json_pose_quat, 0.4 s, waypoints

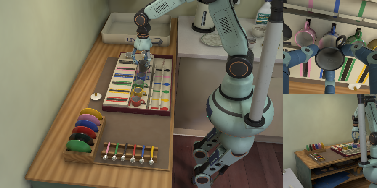R 454 -109 152, 0 1 -100, 35 94 1, 44, tips 0 -30 146, 25 15 146, -26 15 146. Base. Camera 315 1126 940, 9 -77 -63, -99 -12 0
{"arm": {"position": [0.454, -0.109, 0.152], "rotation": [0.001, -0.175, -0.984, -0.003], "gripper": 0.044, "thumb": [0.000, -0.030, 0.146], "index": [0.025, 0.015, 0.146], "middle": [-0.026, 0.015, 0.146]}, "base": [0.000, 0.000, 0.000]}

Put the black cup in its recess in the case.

{"arm": {"position": [0.463, -0.232, 0.144], "rotation": [0.000, 0.021, -1.000, 0.001], "gripper": 0.029, "thumb": [0.000, -0.018, 0.142], "index": [0.013, 0.007, 0.141], "middle": [-0.012, 0.008, 0.141]}}
